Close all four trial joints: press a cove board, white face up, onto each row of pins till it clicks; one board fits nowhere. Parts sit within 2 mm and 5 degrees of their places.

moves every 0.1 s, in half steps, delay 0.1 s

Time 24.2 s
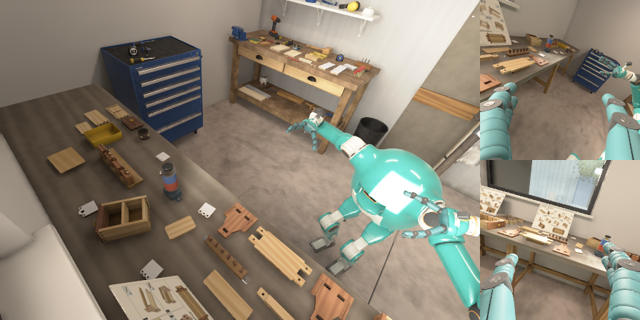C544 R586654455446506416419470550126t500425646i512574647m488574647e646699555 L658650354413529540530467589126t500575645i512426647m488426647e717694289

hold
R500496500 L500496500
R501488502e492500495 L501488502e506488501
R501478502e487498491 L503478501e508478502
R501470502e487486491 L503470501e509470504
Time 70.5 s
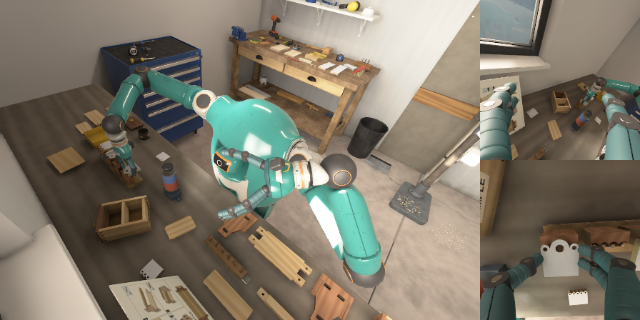C544 R392685419498600500428499569051t500466645i512534646m488534646e402614492 L500594330404529505495467594126t500575645i512426647m488426647e591639304

hold
hold
R500504500t500514497i500488498m500488498
R500506500t500499500i500499500m500499500
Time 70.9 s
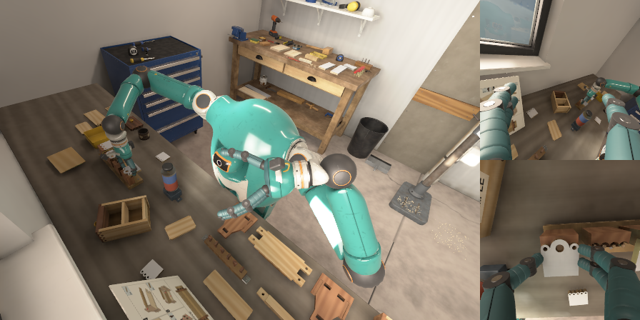C544 R393686419498600500428499569051t500466645i512534646m488534646e402614492 L500594330404529505495467594126t500575645i512426647m488426647e591639304

R500506500t500498500i500501500m500501500
Rt500498500i500503500m500503500
R500500500t500498500i500503500m500503500
Ri500503500m500503500
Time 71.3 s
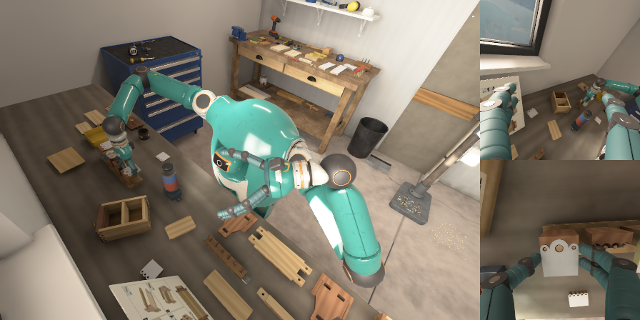C544 R393686419498600500428499569057t500463645i512536646m488537646e402614492 L500594330404529505495467594126t500575645i512426647m488426647e591639304

hold
Rt500499500i500501500m500501500
hold
Rt500499500
R500498500
R500490500
R500480500498500501500t500499501
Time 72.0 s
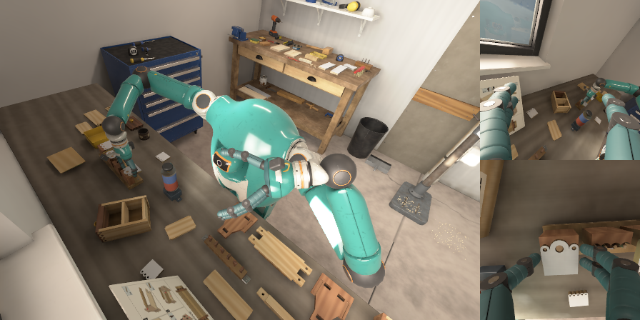C544 R392686419498600500428499569060t500461645i512538646m488538646e402614492 L500594330404529505495467594126t500575645i512426647m488426647e591639304

R502474499489500505500
R502476496480500510500
R502482485475502513500
R502492473471502514500
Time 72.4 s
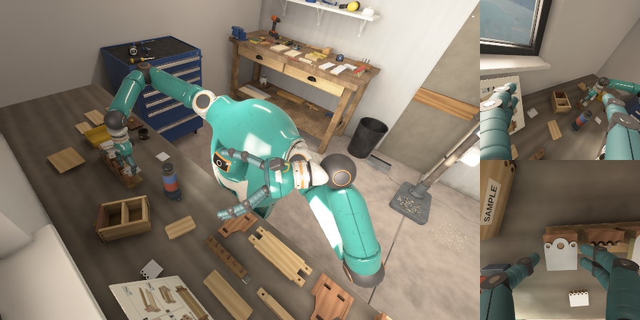C544 R393681418493599490428502569061t500460646i512538646m488538646e405609497 L500594330404529505495467594126t500575645i512426647m488426647e591639304

R502500466469502515500
R501506468474502514500
R501512480482502509500
R501518494
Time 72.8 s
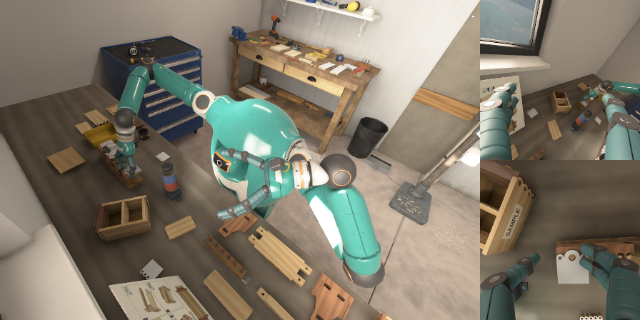C544 R393681411483594471428508569061t500460646i512538646m488538646e407607500 L500594330404529505495467594126t500575645i512426647m488426647e591639304

R502520499
R503524501m500501501
R503530501
R501534502
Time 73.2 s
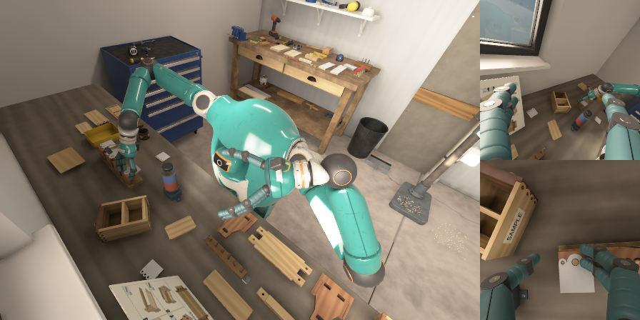C544 R393683410480593470428507569061t500460646i512538646m488537644e407608500 L501594330404529505495467594126t500575645i512426647m488426647e591639304

R503532501m500502504
hold
R504530500m500504506
Rm500505506
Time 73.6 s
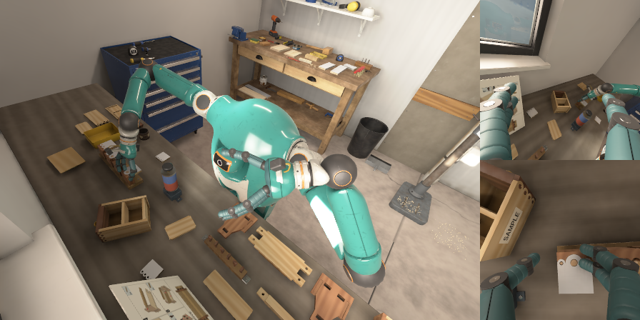C544 R392683411479593471428505569060t500460646i512538646m488536643e406609499 L501595330404529505495467594126t500575645i512426647m488426647e591639304

R504526500t500497500i500504501m500509506
R505502497m500510506
R509476487497498492500m500511505
R521468455498498497500i500501500m500510503
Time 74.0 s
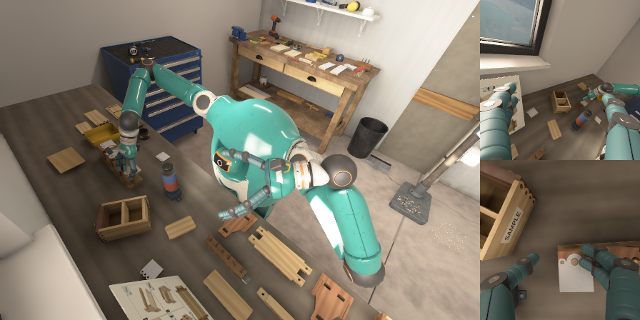C544 R393682410481594472428506569065t500458646i512541647m488540649e406608499 L500595330405529505495467594126t500575645i512426647m488426647e591639304

R539468423498496501500m500502499
R549482407502494503500m500496497e453554404
R549492402504496502500
R549498402504496502500
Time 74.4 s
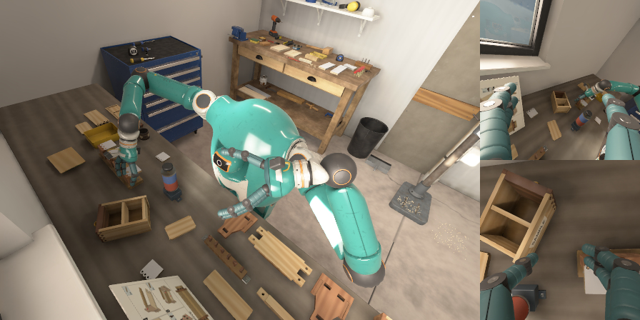C544 R401676394480594472426505567068t500458646i512541647m488543648e397619480 L500594330404529505495467594126t500575645i512426647m488426647e591638304

R550502404504496502500m500499499
R550500404501494502500
R550500404497494499500
R548502405495494496500
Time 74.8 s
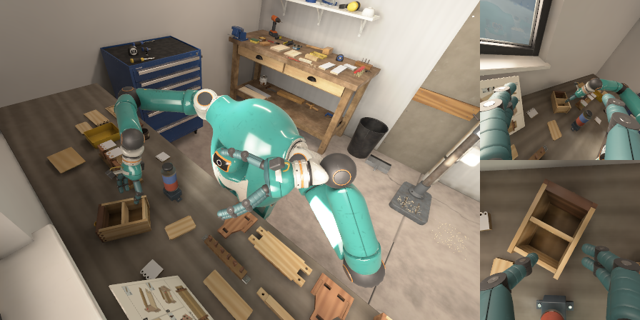C544 R412676372480594472424503565067t500458646i512541647m488541647e395627454 L500594330404529505495467594126t500575645i512426647m488426647e591639304

R550502404492494495500
R548502405493494497500
R549502402497494495500
R549502402506494491500
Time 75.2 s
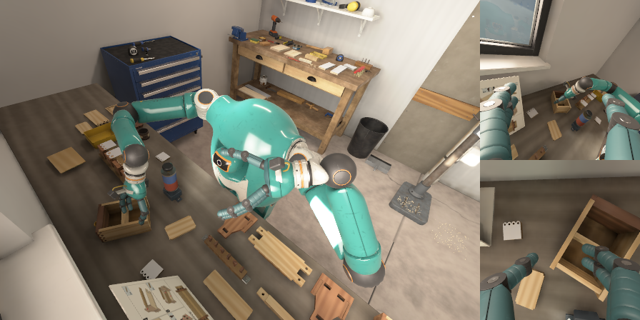C544 R423676351484593468421507561067t500458646i512541647m488541647e399631433 L500594330404529505495467594126t500575645i512426647m488426647e591639304

R549506402516494488500
R547520403525494487500
R546536409527494487500
R537558429530496491500
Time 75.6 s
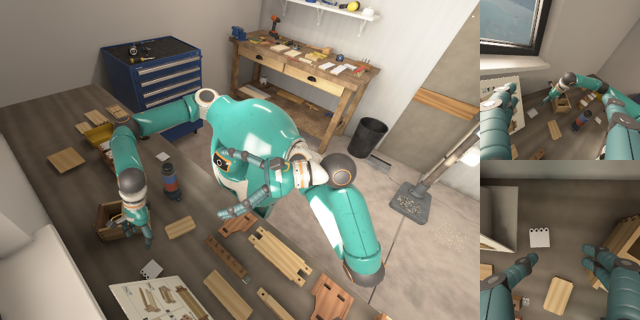C544 R433679330493598481419506559067t500458646i512541647m488541647e413631408 L500594330404529505495467594126t500575645i512426647m488426647e591639304

R524574452528498492500
R510570475520498494500
R502552489512500497500
R499528498
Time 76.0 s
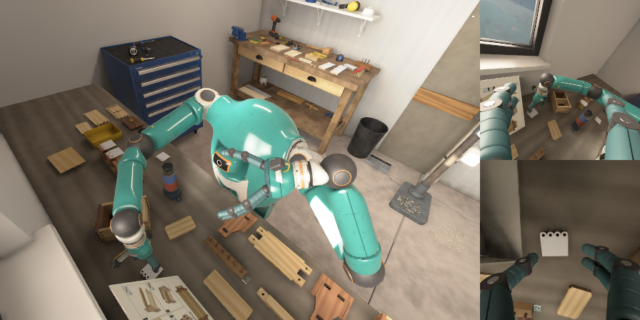C544 R437693322499600500418499558067t500458646i512541647m488541647e427635395 L500594330404529505495467594126t500575645i512426647m488426647e591639304

R498510501
hold
hold
R501508494499502503500
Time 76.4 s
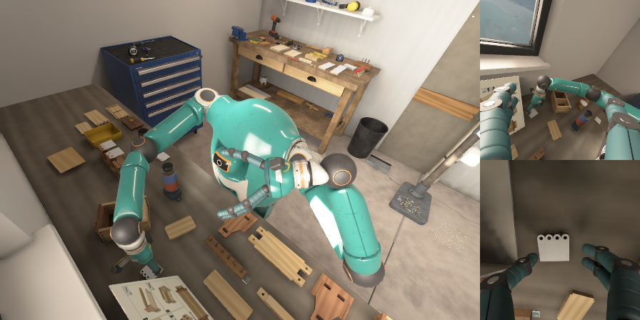C544 R437695322499600501418499558067t500458646i512541647m488541647e428635395 L500594330404529505495467594126t500575645i512426647m488426647e591639304

R502514489
R504518488499502503500
R504522488499502503500
R503524493499502503500
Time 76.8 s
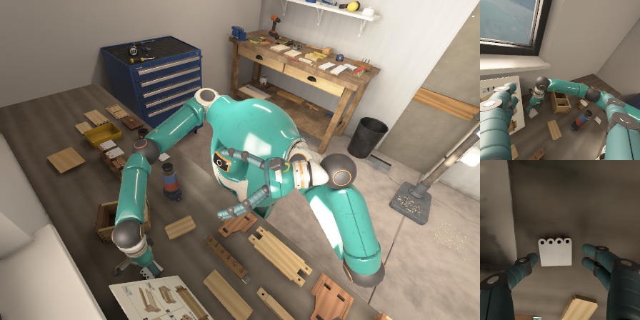C544 R438698320497600500419497559067t500458646i512541647m488541647e431637393 L500594330404529505495467594126t500575645i512426647m488426647e591639304

R502522499
R500516500
R500512500
hold
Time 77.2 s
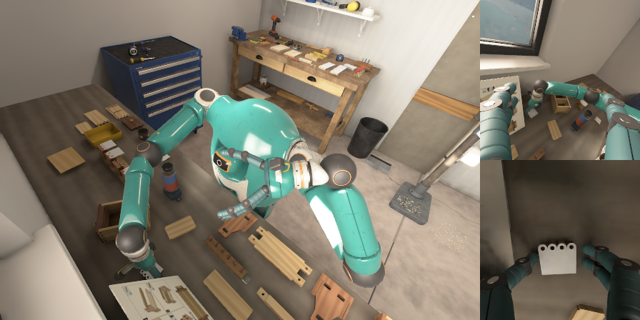C544 R438701319496600500420497560067t500458646i512541647m488541647e432638393 L500594330404529505495467594126t500575645i512426647m488426647e591639304

hold
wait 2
Rt500508500i500492500m500492500
Rt500505500i500496500m500496500
Rt500516498i500488499m500488499
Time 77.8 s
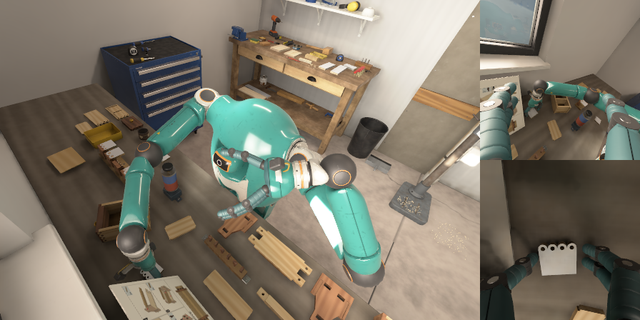C544 R438702319496600500420497560064t500459646i512540647m488540647e432638393 L500595330404529505495467594126t500575645i512426647m488426647e591639304

Rt500527493i500479496m500480496
Rt500530491i500476495m500477495
Rt500528491i500476495m500476495
R498502501500500500500m500476495
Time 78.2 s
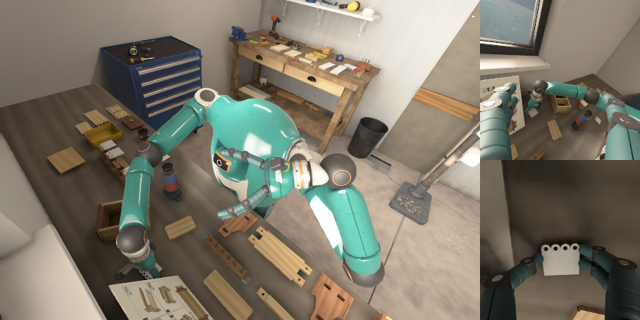C544 R438702319496600500420497560051t500467645i512535646m488535646e432638393 L500595330404529505495467594126t500575645i512426647m488426647e591639304

R499476503494500502500
R498442504487500501500
R491412513476502503500
R486404526467502504500
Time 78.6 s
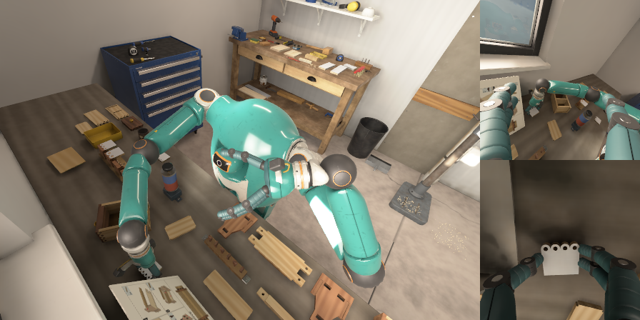C544 R438694319494600493420500560051t500467645i512535646m488534646e423634398 L500594330404529505495467594126t500575645i512426647m488426647e591639304

R476412548464502507500
R468430568467502507500e414490600
R460454585477504508500
R456476595488504508500
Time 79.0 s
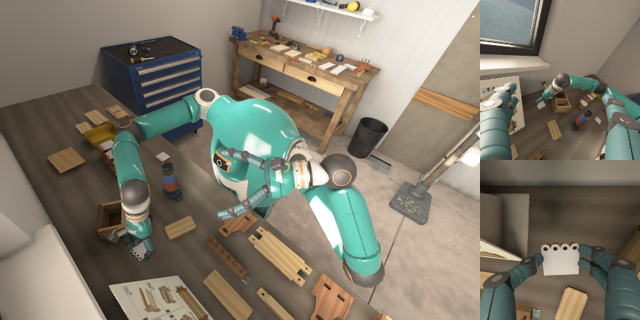C544 R432676330489594468420511560051t500467645i512535646m488534646e405631419 L500595330404529505495467594126t500575645i512426647m488426647e591639304

R454486596497502507500
R454500596505502504500
R453502597508502505500
R451500598508504505500
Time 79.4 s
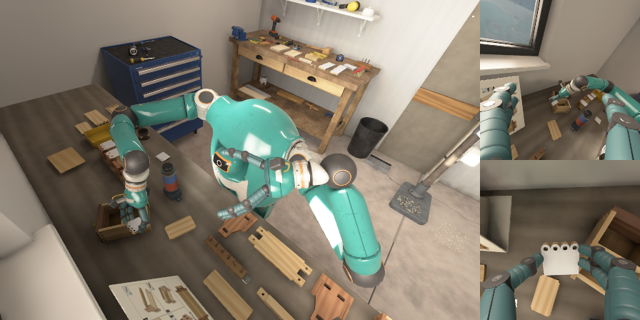C544 R422674351484593467422509561051t500467645i512535646m488534646e397628439 L500594330404529505495467594126t500575645i512426647m488426647e591639304

R453500597508504505500
R452500595508504505500
R452502595508504505500
R452502595508504505500
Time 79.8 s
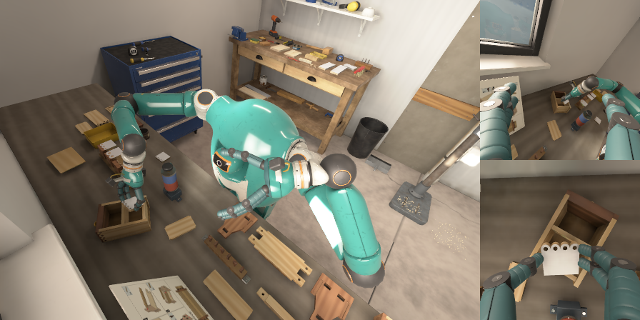C544 R411674373480594472423503564051t500467645i512535646m488534646e394624461 L500594330404529505495467594126t500575645i512426647m488426647e591639304

R452500595508504505500
R453500597508504505500
R453500597509504504500
R452500595509504504500
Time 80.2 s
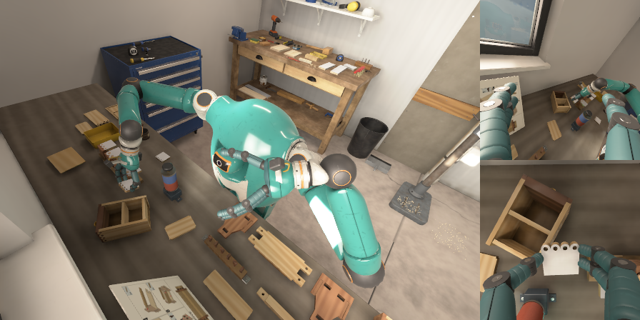C544 R401674394476594477425497566051t500467645i512535646m488534646e398617482 L500594330404529505495467594126t500575645i512426647m488426647e591639304

R452500592510502501500
R452500592514502496500
R451500593517504486500
R449504592521504477500
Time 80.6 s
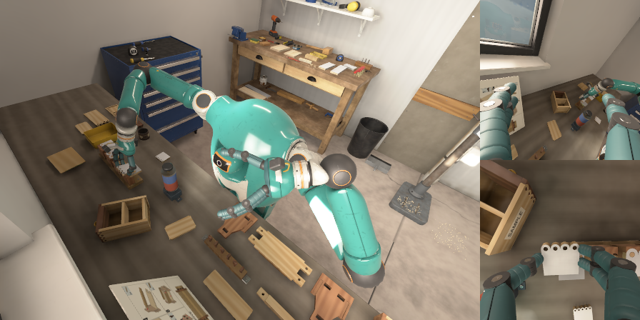C544 R391674415477596487427492567051t500467645i512535646m488534646e406606498 L500594330404529505495467594126t500575645i512426647m488426647e591639304

R451512586519502474500
R455520579515500476500
R471528552510500482500
R487534525507500488500
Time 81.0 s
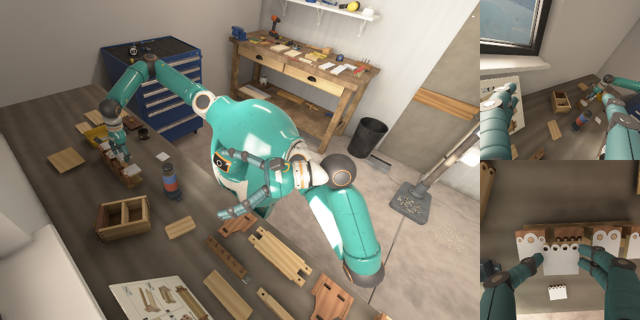C544 R381677433495600499427497568051t500467645i512535646m488534646e410604502 L500594330404529505495467594126t500575645i512426647m488426647e591639304

R497524507
R498508501502500499500
hold
hold
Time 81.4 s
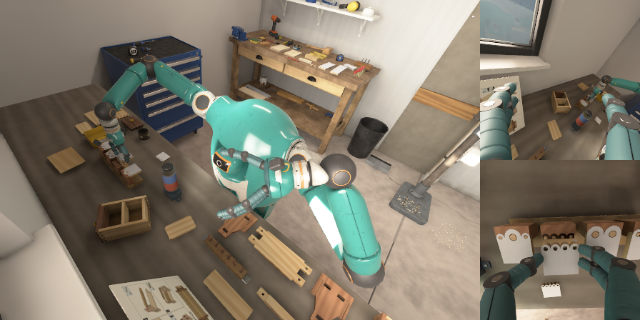C544 R381681435499600502426498568051t500467645i512535646m488534646e409605501 L500594330404529505495467594126t500575645i512426647m488426647e591639304

R498502494
R496506490
R495508489
R495510492498502501500
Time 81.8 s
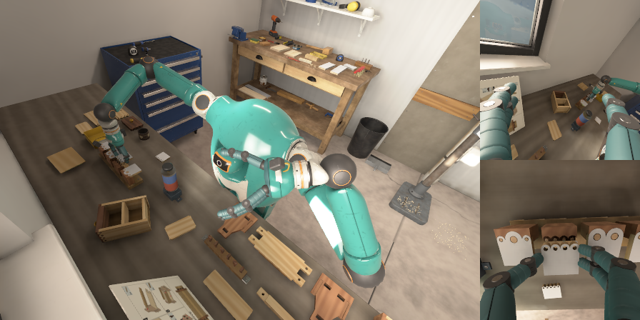C544 R380683434499600502426498568051t500467645i512535646m488534646e407607500 L500594330404529505495467594126t500575645i512426647m488426647e591639304

R497510495
R499510498
R500508500
R499508498
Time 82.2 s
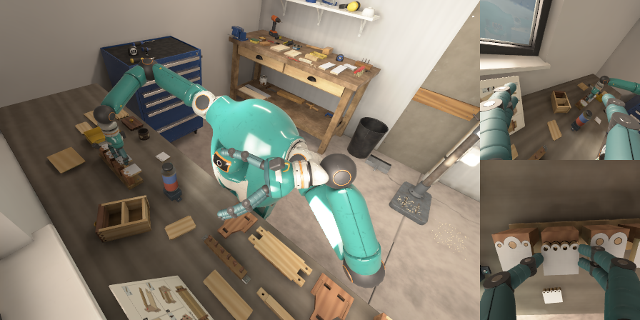C544 R380685433498600501427498568051t500467645i512535646m488534646e407608500 L500594330404529505495467594126t500575645i512426647m488426647e591639304

R496506498
R496504498e498500497
R499502498e498492494
R500500500e500494496
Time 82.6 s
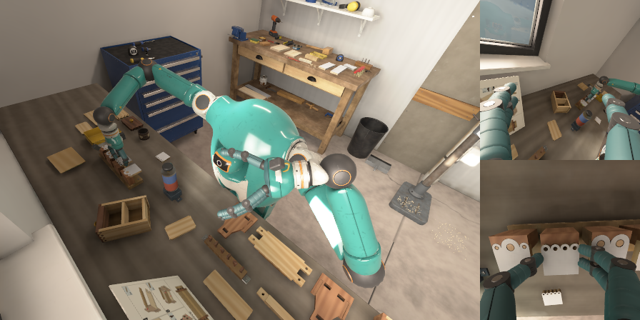C544 R379686433498600501427498568051t500467645i512535646m488534646e406608499 L500594330404529505495467594126t500575645i512426647m488426647e591639304

hold
hold
hold
R500500500
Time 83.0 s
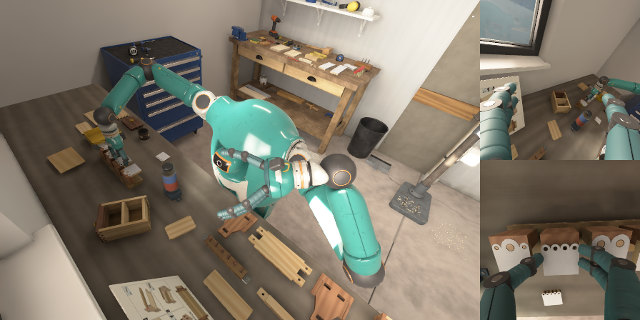C544 R379686433498600501427498568051t500467645i512535646m488534646e407607499 L500594330404529505495467594126t500575645i512426647m488426647e591639304

Rt500521494i500482496m500482496
R500504500t500507499i500494499m500494499
R500506500t500499500i500501500m500501500
Rt500498500i500502500m500502500
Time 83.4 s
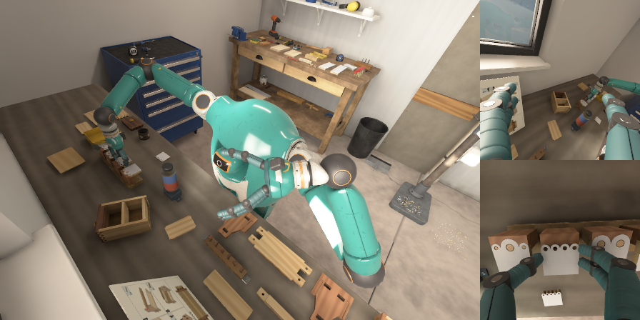C544 R379686433498600501427498568053t500465645i512535646m488535646e407608499 L500594330404529505495467594126t500575645i512426647m488426647e591639304

R498502501t500497500i500503500m500503500
Ri500503500m500503500
hold
Ri500501500m500501500
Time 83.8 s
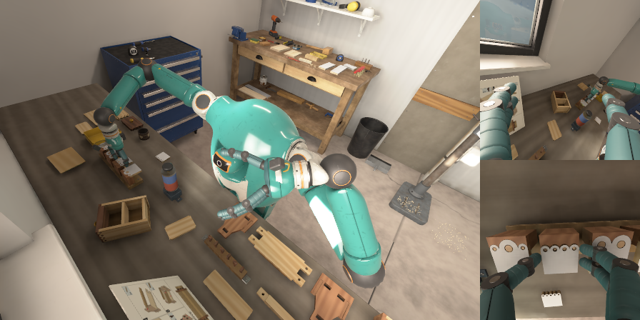C544 R379686433498600501427498568059t500463645i512538646m488538646e407608499 L500594330404529505495467594126t500575645i512426647m488426647e591639304

Rt500499500
hold
Rt500499500
R501498502
R501490502
R500480500
R501474497489500505500t500499500
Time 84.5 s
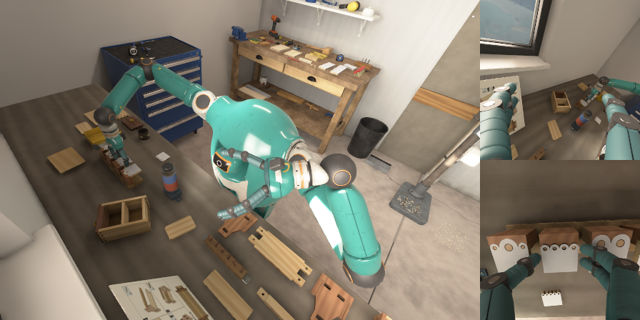C544 R379685433498600501427498568060t500462645i512538646m488538646e407607499 L500594330404529505495467594126t500575645i512426647m488426647e591639304

R502476492479502511500
R506482480473504513500
R511490465471504514500
R512498456469502515500
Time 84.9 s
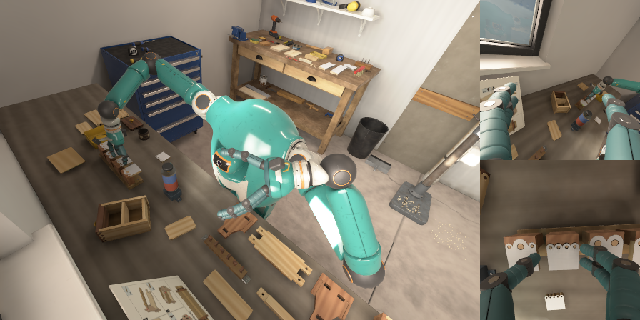C544 R380680430490598485428503569060t500461645i512538646m488538646e412601504 L500594330404529505495467594126t500575645i512426647m488426647e591639304

R512506459471502514500
R509514477482502509500
R503516493
R500520500
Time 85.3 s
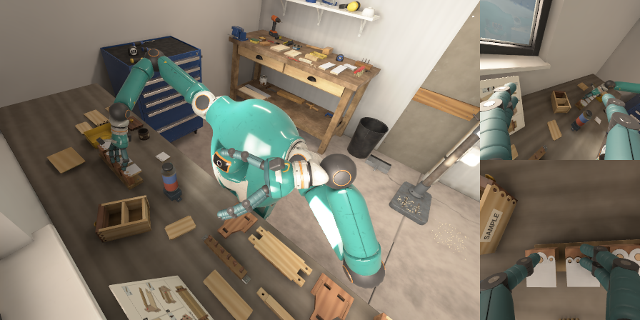C544 R382682422482594470428508569060t500461645i512538646m488538646e413600506 L500594330404529505495467594126t500575645i512426647m488426647e591639304

R501526502
R503530501
R503532501m500502503
R504532500498500494500m500503504
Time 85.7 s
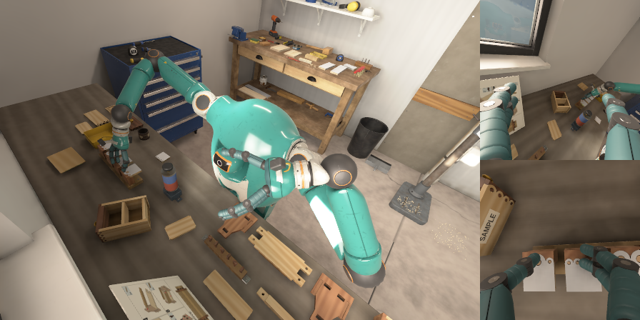C544 R381683422480593470428506569059t500461645i512538646m488536643e413601505 L501595330404529505495467594126t500575645i512426647m488426647e591639304

Rm500504505
Rm500505505
Rm500505506
R504526500t500496501i500504501m500510506
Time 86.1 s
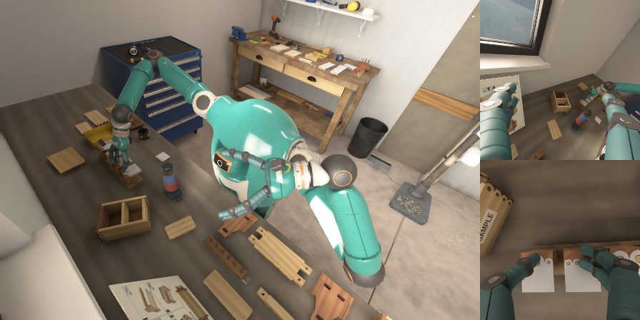C544 R381683422479593471428505569059t500461645i512538646m488536643e413601505 L501595330404529505495467594126t500575645i512426647m488426647e591639304

R504504500t500490500i500510500m500519505
R507480500498500494500i500509500m500521504
R523452509508502502500t500493500m500522502
R542428518518502510500m500508499
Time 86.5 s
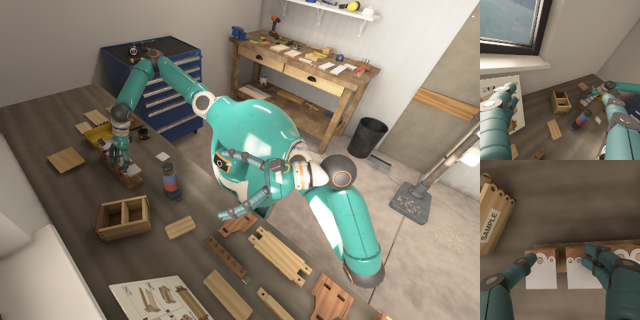C544 R382680422480594473428505569079t500453645i512546646m488551649e414599506 L500595330405529505495467594126t500575645i512426647m488426647e591639304

R555430522524502511500m500496498
R555442522521504510500m500492498
R542460518514502507500m500493498
R529474515505500504500m500497499
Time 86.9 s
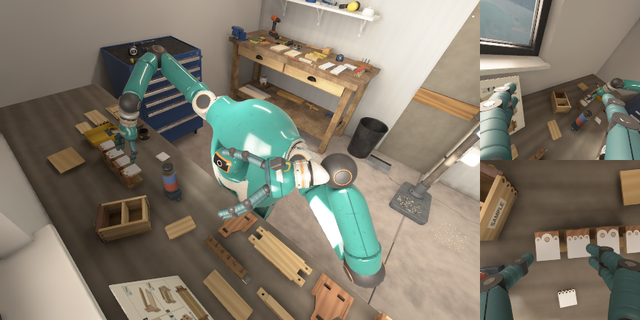C544 R393666427472595487431489571081t500451645i512547646m488550647e417595507 L501594330404529505495467594126t500575645i512426647m488426647e591639304

R515486509
hold
hold
hold
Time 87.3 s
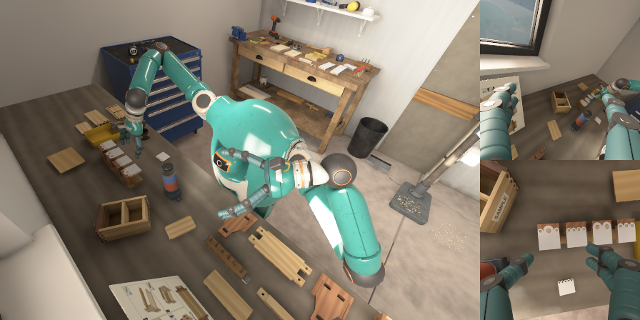C544 R396663429471595488431488571080t500450646i512547646m488548647e419593509 L500594330404529505495467594126t500575645i512426647m488426647e591639304

hold
hold
hold
hold
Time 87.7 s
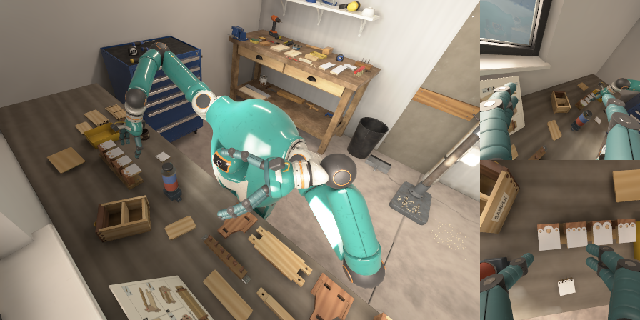C544 R396663429471595488431488571080t500450646i512547646m488548647e419593509 L500594330404529505495467594126t500575645i512426647m488426647e591639304

hold
hold
hold
hold
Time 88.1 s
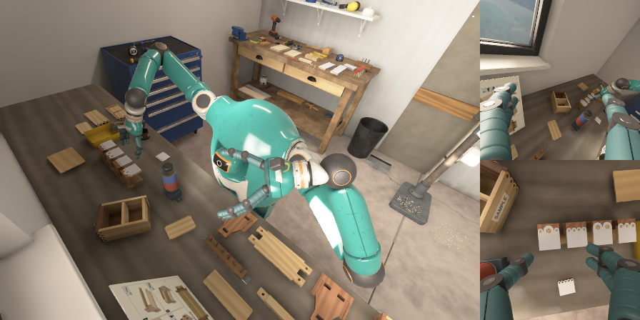C544 R396663429471595488431488571080t500450646i512547646m488548647e419593509 L500594330404529505495467594126t500575645i512426647m488426647e591639304

hold
hold
hold
hold
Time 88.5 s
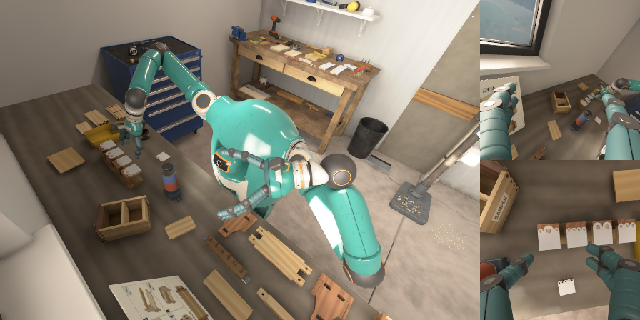C544 R396663429471595488431488571080t500450646i512547646m488548647e419593509 L500594330404529505495467594126t500575645i512426647m488426647e591639304

done
